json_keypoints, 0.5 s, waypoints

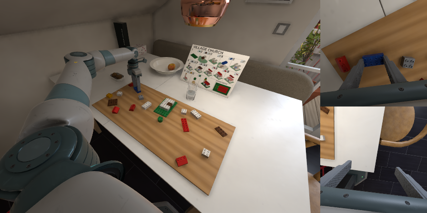R 420 -310 331, 0 0 -100, 0 -100 0, 128. L 618 678 41, 0 0 -100, -28 -96 0, 57. Base. Head 38 43. Camera 119 52 575, 57 45 -69, 62 -78 0
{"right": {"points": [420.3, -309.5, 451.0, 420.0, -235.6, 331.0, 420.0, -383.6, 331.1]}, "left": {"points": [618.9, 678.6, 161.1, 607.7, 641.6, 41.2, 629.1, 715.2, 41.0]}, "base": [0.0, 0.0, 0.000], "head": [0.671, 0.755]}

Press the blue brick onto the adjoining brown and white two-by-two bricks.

{"left": {"points": [618.2, 671.4, 199.4, 609.1, 639.5, 79.3, 627.2, 703.7, 79.5]}}
